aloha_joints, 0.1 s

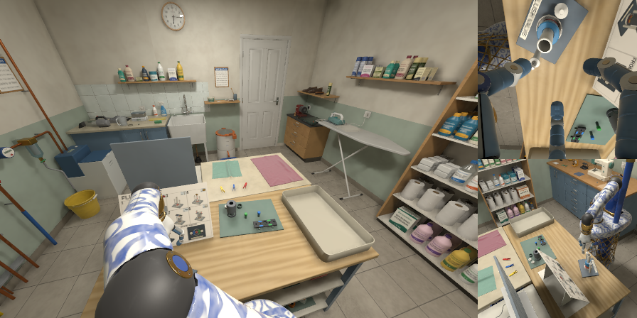R joints -81 36 -59 95 33 68 39, 425 298 1054, 1 1 -100, 90 -43 0, 67, tips 0 -42 146, 36 21 147, -36 20 146. Torso joints 575. Base. Camera 27 128 1624, 83 -22 -51, -25 -97 0
[-1.409, 0.628, -1.035, 1.663, 0.583, 1.181, 0.677, 0.47, 0.000, -0.042, 0.146, 0.036, 0.021, 0.147, -0.036, 0.020, 0.146, 0.575, 0.000, 0.000, 0.000]

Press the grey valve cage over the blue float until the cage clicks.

[-1.285, 0.626, -1.027, 1.615, 0.565, 1.223, 0.592, 0.48, 0.000, -0.042, 0.146, 0.036, 0.021, 0.147, -0.036, 0.021, 0.146, 0.575, 0.000, 0.000, 0.000]
